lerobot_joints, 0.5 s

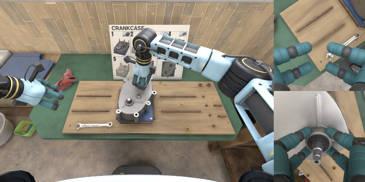R joints 78 15 -84 77 -99 92 -91, 500 -24 128, -5 1 -100, 88 -47 -5, 20, tips 20 -19 130, 19 17 130, -19 18 130, -19 -21 130. L joints 71 106 -74 141 -88 55 -90, 382 292 208, 41 -29 -87, -58 -81 0, 19, tips 19 18 109, 19 -18 109, -19 -18 109, -19 18 109. Torso joints 785. Base. Head 0 55. Camera 126 2 604, 57 0 -82, 0 -100 0
{"right_j1.pos": 78.4, "right_j2.pos": 15.0, "right_j3.pos": -83.6, "right_j4.pos": 76.6, "right_j5.pos": -98.8, "right_j6.pos": 91.5, "right_j7.pos": -91.1, "right_grip.pos": 18, "right_thumb_x.pos": 19.5, "right_thumb_y.pos": -19.1, "right_thumb_z.pos": 129.7, "right_index_x.pos": 18.6, "right_index_y.pos": 17.1, "right_index_z.pos": 129.7, "right_middle_x.pos": -18.6, "right_middle_y.pos": 17.9, "right_middle_z.pos": 130.1, "right_ring_x.pos": -18.6, "right_ring_y.pos": -21.0, "right_ring_z.pos": 130.4, "left_j1.pos": 71.3, "left_j2.pos": 106.2, "left_j3.pos": -74.0, "left_j4.pos": 140.9, "left_j5.pos": -88.3, "left_j6.pos": 54.6, "left_j7.pos": -90.4, "left_grip.pos": 17, "left_thumb_x.pos": 18.6, "left_thumb_y.pos": 17.8, "left_thumb_z.pos": 109.0, "left_index_x.pos": 18.6, "left_index_y.pos": -17.8, "left_index_z.pos": 108.8, "left_middle_x.pos": -18.6, "left_middle_y.pos": -18.1, "left_middle_z.pos": 108.5, "left_ring_x.pos": -18.6, "left_ring_y.pos": 17.8, "left_ring_z.pos": 108.8, "t1.pos": 785.2, "forward.pos": 0.0, "left.pos": 0.0, "turn_left.pos": 0.0, "pan.pos": 0.0, "tilt.pos": 55.1}

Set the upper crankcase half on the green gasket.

{"right_j1.pos": 78.4, "right_j2.pos": 15.0, "right_j3.pos": -83.4, "right_j4.pos": 76.3, "right_j5.pos": -98.4, "right_j6.pos": 91.6, "right_j7.pos": -91.5, "right_grip.pos": 36, "right_thumb_x.pos": 18.5, "right_thumb_y.pos": -28.7, "right_thumb_z.pos": 130.8, "right_index_x.pos": 18.6, "right_index_y.pos": 28.6, "right_index_z.pos": 130.8, "right_middle_x.pos": -18.6, "right_middle_y.pos": 28.4, "right_middle_z.pos": 130.3, "right_ring_x.pos": -18.6, "right_ring_y.pos": -28.7, "right_ring_z.pos": 130.4, "left_j1.pos": 71.3, "left_j2.pos": 106.1, "left_j3.pos": -74.0, "left_j4.pos": 140.8, "left_j5.pos": -88.4, "left_j6.pos": 54.7, "left_j7.pos": -90.4, "left_grip.pos": 17, "left_thumb_x.pos": 18.6, "left_thumb_y.pos": 17.8, "left_thumb_z.pos": 109.0, "left_index_x.pos": 18.6, "left_index_y.pos": -17.9, "left_index_z.pos": 108.9, "left_middle_x.pos": -18.6, "left_middle_y.pos": -18.3, "left_middle_z.pos": 108.7, "left_ring_x.pos": -18.6, "left_ring_y.pos": 18.0, "left_ring_z.pos": 108.9, "t1.pos": 785.2, "forward.pos": 0.0, "left.pos": -0.2, "turn_left.pos": 0.0, "pan.pos": 0.1, "tilt.pos": 55.1}
